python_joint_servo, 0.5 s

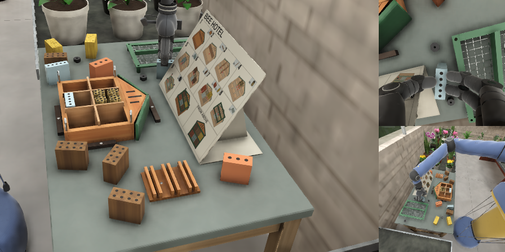R joints 82 33 -106 81 -71 -4 75, 833 -241 65, -2 -3 -100, 44 90 -3, 17, tips 0 -22 159, 15 18 160, -15 18 160. Torso joints 906. Base. Camera 281 -1409 754, 40 69 -60, 89 -45 7
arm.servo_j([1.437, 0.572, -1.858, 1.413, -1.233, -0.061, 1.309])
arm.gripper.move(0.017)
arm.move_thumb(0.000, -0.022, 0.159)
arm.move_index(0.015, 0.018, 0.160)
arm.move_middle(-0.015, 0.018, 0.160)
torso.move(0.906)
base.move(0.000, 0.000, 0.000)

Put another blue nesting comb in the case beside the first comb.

arm.servo_j([1.548, 0.626, -1.891, 1.560, -1.271, -0.029, 1.216])
arm.gripper.move(0.002)
arm.move_thumb(0.000, -0.017, 0.157)
arm.move_index(0.015, 0.014, 0.158)
arm.move_middle(-0.015, 0.014, 0.159)
